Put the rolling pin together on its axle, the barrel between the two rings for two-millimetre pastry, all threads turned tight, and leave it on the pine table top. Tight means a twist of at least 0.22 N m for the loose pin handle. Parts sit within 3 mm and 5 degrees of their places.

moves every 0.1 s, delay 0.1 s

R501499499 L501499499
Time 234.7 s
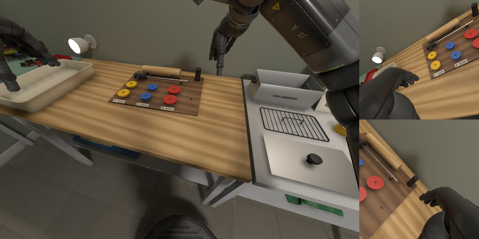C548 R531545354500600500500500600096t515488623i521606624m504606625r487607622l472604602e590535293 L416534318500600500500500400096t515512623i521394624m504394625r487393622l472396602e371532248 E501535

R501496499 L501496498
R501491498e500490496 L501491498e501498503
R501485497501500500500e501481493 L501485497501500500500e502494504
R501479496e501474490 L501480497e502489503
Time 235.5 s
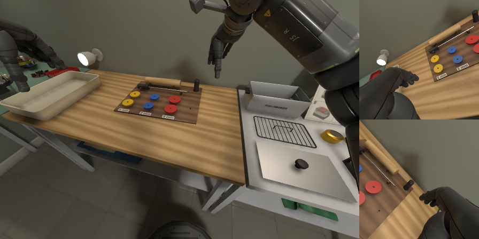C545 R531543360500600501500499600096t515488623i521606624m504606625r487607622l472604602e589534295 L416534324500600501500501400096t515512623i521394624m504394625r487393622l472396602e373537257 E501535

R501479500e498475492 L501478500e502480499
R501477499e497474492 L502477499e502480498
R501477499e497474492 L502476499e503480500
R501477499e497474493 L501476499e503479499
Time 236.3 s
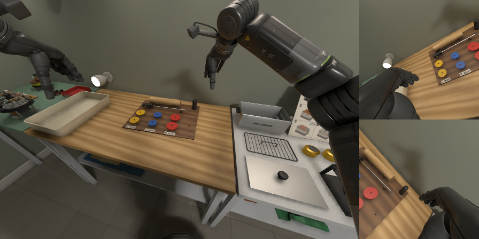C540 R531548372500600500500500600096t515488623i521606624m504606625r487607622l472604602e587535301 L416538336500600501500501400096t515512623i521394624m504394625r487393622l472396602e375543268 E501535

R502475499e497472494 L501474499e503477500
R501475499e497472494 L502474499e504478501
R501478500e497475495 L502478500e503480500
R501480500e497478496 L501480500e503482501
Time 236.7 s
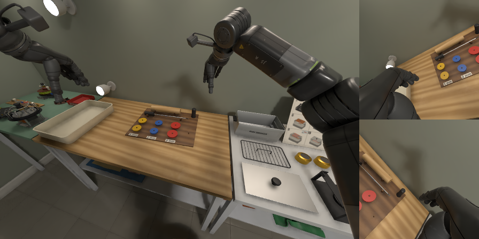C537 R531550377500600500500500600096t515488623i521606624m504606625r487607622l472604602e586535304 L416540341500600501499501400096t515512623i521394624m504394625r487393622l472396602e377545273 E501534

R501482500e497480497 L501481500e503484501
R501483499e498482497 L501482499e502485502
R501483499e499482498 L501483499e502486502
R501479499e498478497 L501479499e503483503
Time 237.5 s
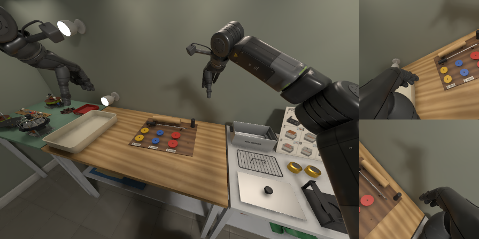C535 R531553382500600500500500600096t515488623i521606624m504606625r487607622l472604602e584535306 L416542346500600501500501400096t515512623i521394624m504394625r487393622l472396602e379549279 E501535

Le503500505
hold
hold
hold
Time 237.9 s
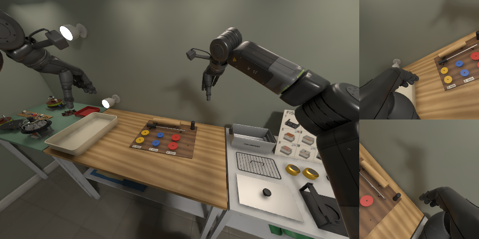C535 R531555383500600500500500600096t515488623i521606624m504606625r487607622l472604602e585534306 L416545347500600500500500400096t515512623i521394624m504394625r487393622l472396602e379551281 E501534

hold
hold
B501502499
B504507498
B508514496
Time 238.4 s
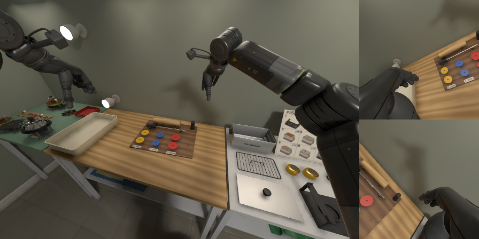C535 R531555383500600500500500600096t515488623i521606624m504606625r487607622l472604602e584534306 L416544347500600501500501400096t515512623i521394624m504394625r487393622l472396602e379551281 E501535

R498499500499500500500 L498500500499500500500 B512522494
R496499501 B516529491
B520536489
B523542488
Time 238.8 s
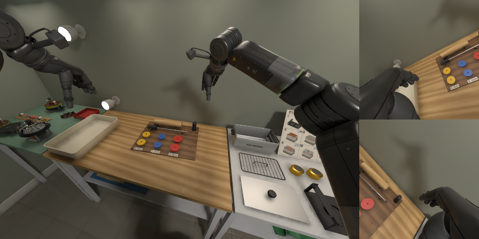C535 R531555383500600500500500600096t515488623i521606624m504606625r487607622l472604602e583534307 L415544347500600500500500400096t515512623i521394624m504394625r487393622l472396602e378551282 E501535

B526546487
B529551485
B531554484
B532558483
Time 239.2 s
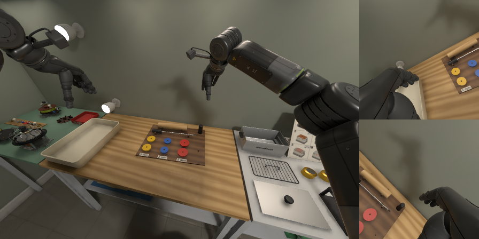C535 R531554383500600500500500600096t515488623i521606624m504606625r487607622l472604602e584534306 L416544347500600500500500400096t515512623i521394624m504394625r487393622l472396602e379551281 E501535

B533559483
B534560482
B535561482
B535561482
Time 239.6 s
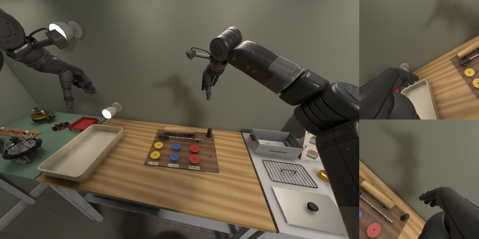C535 R531554383500600500500500600096t515488623i521606624m504606625r487607622l472604602e584534306 L416544347500600500500500400096t515512623i521394624m504394625r487393622l472396602e380551281 E501535

B533559482
B532556483
B530553484
B528549486
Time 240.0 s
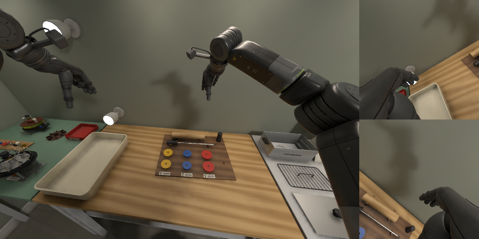C535 R532555383500600500500500600096t515488623i521606624m504606625r487607622l472604602e585534305 L416545347500600499500499400096t515512623i521394624m504394625r487393622l472396602e381551281 E501535

B525544487
B522539488
B518534490
B515527492
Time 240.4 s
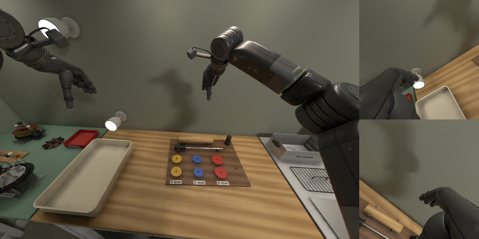C535 R532554382500600500500500600096t515488623i521606624m504606625r487607622l472604602e586534305 L416544347500600500500500400096t515512623i521394624m504394625r487393622l472396602e381551281 E501535

B511520494
B507513496
hold
hold
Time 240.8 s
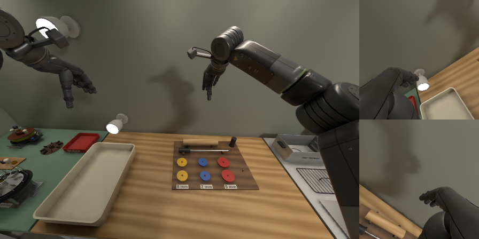C535 R532554382500600500501500600096t515488623i521606624m504606625r487607622l472604602e586534305 L416544346500600500500500400096t515512623i521394624m504394625r487393622l472396602e381551280 E501535

hold
hold
hold
hold
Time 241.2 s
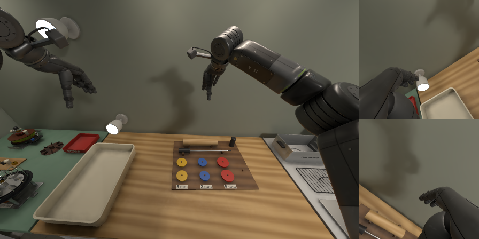C535 R532554383500600500500500600096t515488623i521606624m504606625r487607622l472604602e584534306 L416544347500600500499500400096t515512623i521394624m504394625r487393622l472396602e379551281 E501535

hold
hold
hold
R502499498 L502498498 E499500
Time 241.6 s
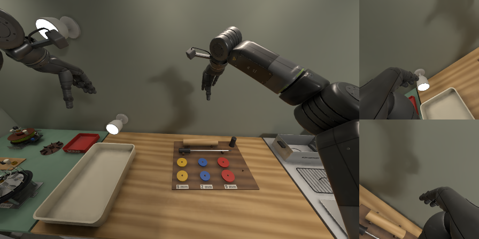C535 R531555383500600500500500600096t515488623i521606624m504606625r487607622l472604602e584534306 L416544347500600500500500400096t515512623i521394624m504394625r487393622l472396602e380551281 E501535

E485501
E461504
E441506
E439506
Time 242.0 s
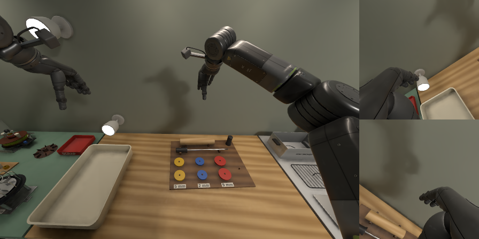C535 R523554384500600500495500600096t515488623i521606624m504606625r487607622l472604602e580534310 L409544342500600500505500400096t515512623i521394624m504394625r487393622l472396602e377551274 E497535

E458504
hold
hold
hold
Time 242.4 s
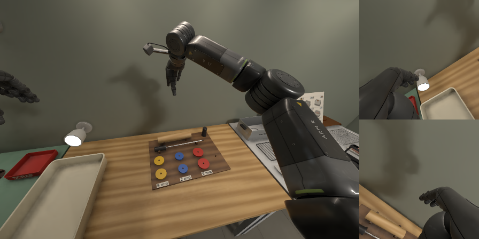C536 R490554385500600500475500597096t515488623i521606624m504606625r487607622l472604602e561533325 L388544321500600500526500403096t515512623i521394624m504394625r487393622l472396602e370551248 E486536

hold
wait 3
R500499499500500501500
R498501498499501503500
R494504497497502506500
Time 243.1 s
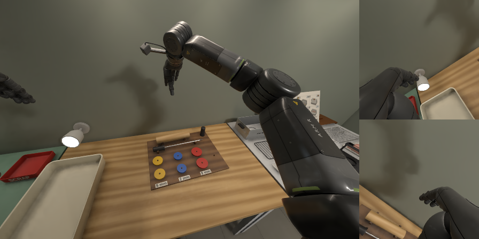C537 R488554385500600500474500597096t515488623i521606624m504606625r487607622l472604602e560533325 L387544320500600500526500404096t515512623i521394624m504394625r487393622l472396602e370550247 E485536

R490506495495502510500e502504501
R486508493493503513500e503506501
R482510491491505516500e502507502
R479511490489507519500e503510502
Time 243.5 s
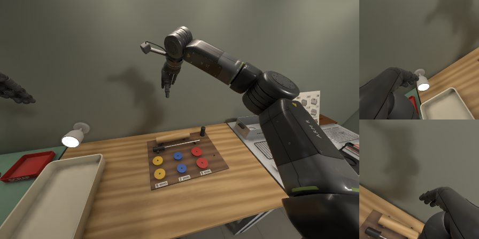C537 R483557383486599492477504597096t515488623i521606624m504606625r487607622l472604602e561535326 L387544320500600500526500404096t515512623i521394624m504394625r487393622l472396602e370550247 E485536

R476510488487508522500e503511503
R473510486483510524500e502513503
R472508484479511526500e502513503
R471506484476513528500e505515502
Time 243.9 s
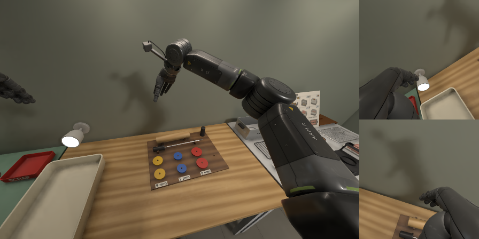C537 R471561378456587477486518597096t515488623i521606624m504606625r487607622l472604602e562539327 L387544320500600500526500404096t515512623i521394624m504394625r487393622l472396602e370551247 E485536

R472504484472515530500e507518502
R473500484468517531500e507519502
R476498486463519531500e508519501
R479494488459520531500e507518501
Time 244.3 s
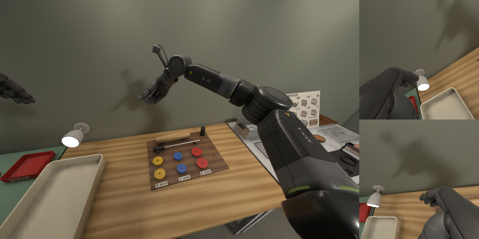C537 R458561371421549463491551586096t515488623i521606624m504606625r487607622l472604602e564546328 L387544320500600500526500404096t515512623i521394624m504394625r487393622l472396602e370551247 E485536

R483493493455521530500e506522501
R487492497451522530500e508523500
R492493502447522530500e507523500
R498497508443522529500e509521499
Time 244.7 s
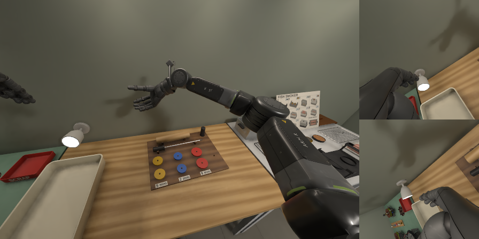C536 R451556370403491477482588544096t515488623i521606624m504606625r487607622l472604602e567553328 L387544320500600500526500404096t515512623i521394624m504394625r487393622l472396602e370550247 E485536

R503500513440521529500e509522498
R508506517437521528500
R512511520435520527500
R515519522435519526500
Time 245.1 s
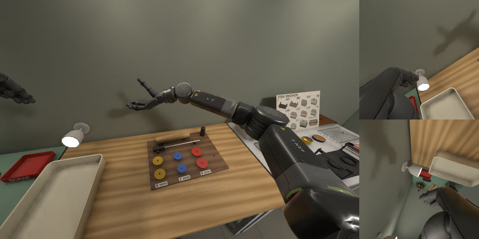C536 R452556378415457530450584478096t515488623i521606624m504606625r487607622l472604602e571562327 L387544320500600500526500404096t515512623i521394624m504394625r487393622l472396602e370551247 E485536

R518526522435518526500
R521532521435518526500
R522539518436518526500
R523544514437519526500
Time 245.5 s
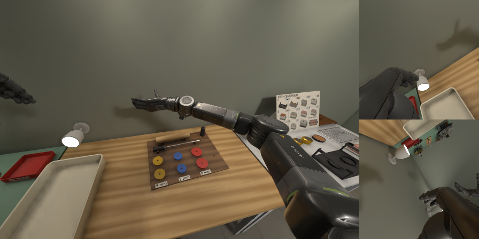C536 R460568389441483579419521445096t515488623i521606624m504606625r487607622l472604602e575570326 L387544320500600500526500404096t515512623i521394624m504394625r487393622l472396602e370551247 E485536

R523547510439519525500
R523549506441519525500
R522551502444519525500e508517493
R522551498448520523500
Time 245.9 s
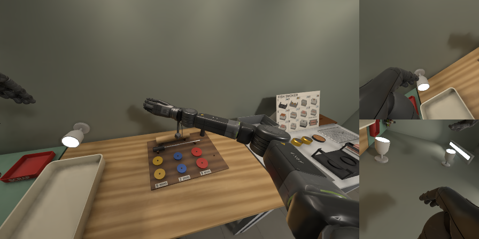C536 R469590393460538584413456479096t515488623i521606624m504606625r487607622l472604602e578577323 L387544320500600500526500404096t515512623i521394624m504394625r487393622l472396602e370551247 E485536

R521549494451520522500
R519547491454520520500e508512493
R519544488458520518500e507509494
R518540487462519515500e506507495
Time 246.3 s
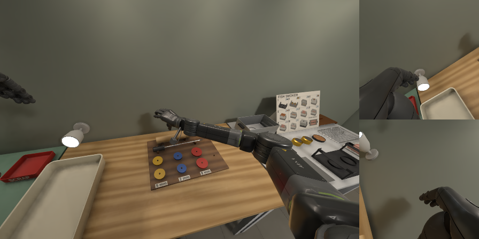C537 R477611390463575556432438539096t515488623i521606624m504606625r487607622l472604602e582583320 L387544320500600500526500404096t515512623i521394624m504394625r487393622l472396602e370551247 E485536

R516537486466518513500e506509494
R514532486470517512500e505508495
R513528486474516510500e504506496
R512524487478513508500e504505496
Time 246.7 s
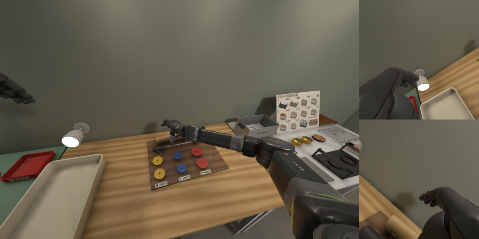C537 R482626383459587528457454578096t515488623i521606624m504606625r487607622l472604602e584587318 L387544320500600500526500404096t515512623i521394624m504394625r487393622l472396602e370551247 E485536

R509519489482511506500e503504497
R507514491487509504500e502503498
R505510493491506503500
R504505495495503502500
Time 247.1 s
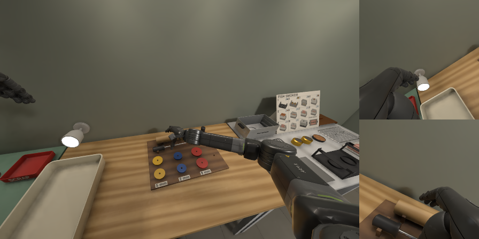C537 R485633379455588514472471592096t515488623i521606624m504606625r487607622l472604602e585588316 L387544320500600500526500404096t515512623i521394624m504394625r487393622l472396602e370550247 E485536

R502501498
hold
R501499500500500499500
hold
R501499499500500500500
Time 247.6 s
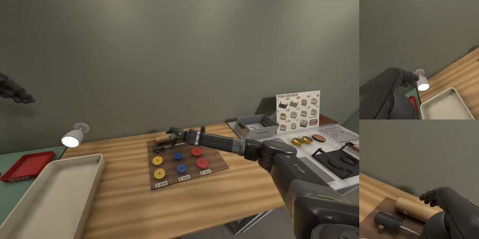C537 R486634378454588512474474593096t515488623i521606624m504606625r487607622l472604602e586589316 L387544320500600500526500404096t515512623i521394624m504394625r487393622l472396602e370550247 E485536

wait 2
Ri499500500m500493500r500499500
Ri497500500m500467494r500480501l501492504
Ri495500500m501444473r501448487l503463506
Ri495500500m502449457r502437457l507439486
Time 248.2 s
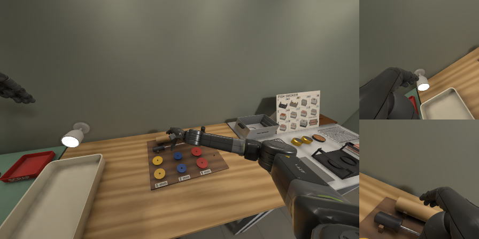C537 R486635378454588512474474593096t515488623i520606624m504595625r487602622l472603603e586589316 L387544320500600500526500404096t515512623i521394624m504394625r487393622l472396602e370550247 E485536

Rm501471460r502457447l506446461
Rr502485460l505472455
Rr501499486l501496473
Rm501500494r500500498l500500491
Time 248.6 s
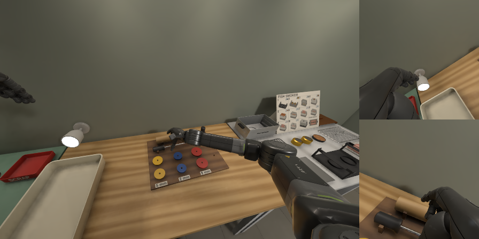C537 R486635378454588512474474593072t515488623i515605624m506544580r490540572l479538572e586589316 L387544320500600500526500404096t515512623i521394624m504394625r487393622l472396602e370550247 E485536

Rr500500498
Rr500501497l500500498
Rr500500498
Rr500500498l500500498
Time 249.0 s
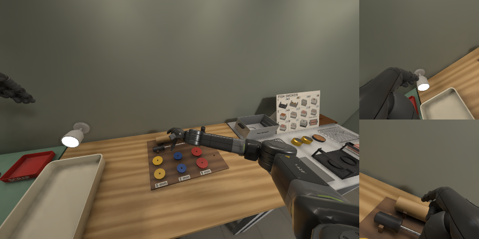C537 R486635378454588512474474593072t515488623i515605624m507544574r490540567l479539562e586589316 L387544320500600500526500404096t515512623i521394624m504394625r487393622l472396602e370550247 E485536

Rr500500499l500500498
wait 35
R500499500i500498501
R497504501t500506502i500488502
R494510501t500511501i500483501
R491516502t500511501
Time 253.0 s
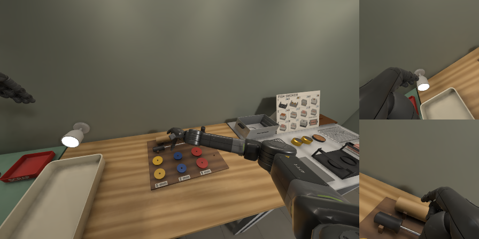C536 R486635379454588512474474593069t515489623i515602625m507544574r490540566l478539560e585589316 L387544320500600500526500404096t515512623i521394624m504394625r487393622l472396602e370550247 E485536

R491518503t500511500i500490500
R490518503t500511500i500494500
R491516503t500512500i500494500
R493512502t500511500i500495500
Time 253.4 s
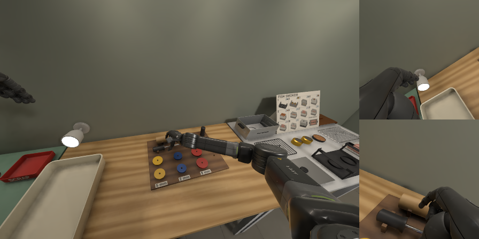C537 R482642380454588512474474593046t515503625i515585625m507544574r490540566l478539560e580593316 L387544320500600500526500404096t515512623i521394624m504394625r487393622l472396602e370550247 E485536

R495509501t500499500i500499500
R498505500t500508499i500489499m500500499r500500499l501500498
Rt499500500i500498500m499500500r500500501l501500499
Rt500503500i500499500m500500501r500500501
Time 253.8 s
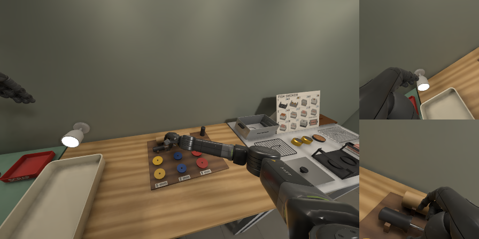C537 R479646380454588512474474593036t515511625i515580625m507544574r490540566l479539560e577596316 L387544320500600500526500404096t515512623i521394624m504394625r487393622l472396602e370550247 E485536

Rt500501500m500500501r500500501
hold
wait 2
R502498499
hold
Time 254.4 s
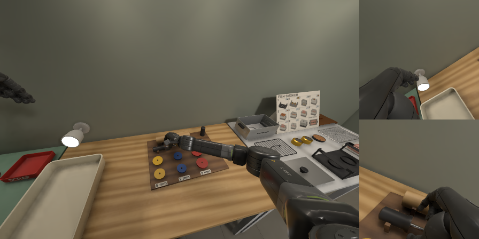C537 R479647380454588512474474593031t515515624i515578625m506544574r490540566l479539559e577596316 L387544320500600500526500404096t515512623i521394624m504394625r487393622l472396602e370550247 E485536

hold
R501498499
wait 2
L502499500
L504500502500502500500
L507502506501505500500
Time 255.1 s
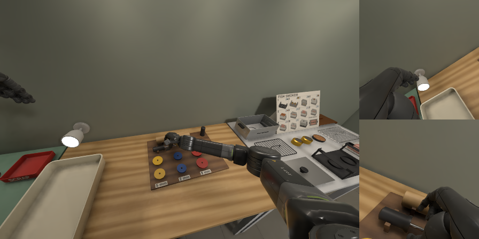C537 R479646380454588512474474593031t515515624i515578625m506544574r490540566l479539559e577596316 L387544320500600500526500404096t515512623i521394624m504394625r487393622l472396602e370550247 E485536

L512505511502510500500
L517508517502514501500e502504505
L523511522503518501500e503504508
L527514526505521500500e503506508
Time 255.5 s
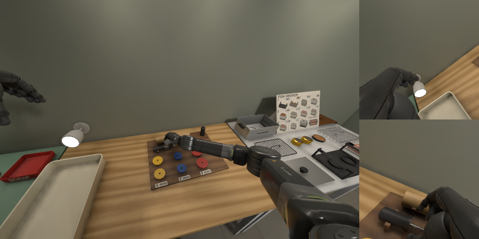C536 R479646380454588512474474593031t515515624i515578625m506544574r490540566l479539559e577596316 L391546325500600501515501401096t515512623i521394624m504394625r487393622l472396602e371552249 E485536

L533516529507524499500e504510510
L537518531508526499500e505511512
L542519533510527498500e506512513
L546521534513527497500e507515514
